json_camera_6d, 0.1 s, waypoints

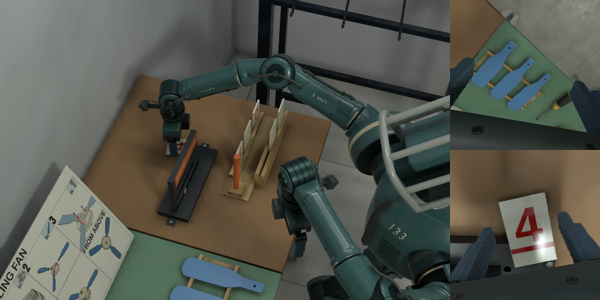R -142 -23 2166, 1 61 79, 8 -79 61, 72. L 146 174 1649, 1 60 80, 20 78 -59, 110. Base. Camera 2571, -1 -60 -80
{"right": {"position": [-0.142, -0.023, 2.166], "rotation": [-0.996, -0.059, 0.060, 0.084, -0.790, 0.607], "gripper": 0.072}, "left": {"position": [0.146, 0.174, 1.649], "rotation": [0.980, -0.166, 0.111, 0.199, 0.780, -0.593], "gripper": 0.110}, "base": [0.000, 0.000, 0.000]}

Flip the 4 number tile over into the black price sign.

{"right": {"position": [-0.144, -0.010, 2.183], "rotation": [-0.996, -0.067, 0.053, 0.085, -0.791, 0.605], "gripper": 0.072}, "left": {"position": [0.146, 0.175, 1.649], "rotation": [0.980, -0.166, 0.111, 0.199, 0.781, -0.593], "gripper": 0.110}, "base": [0.000, 0.000, 0.000]}
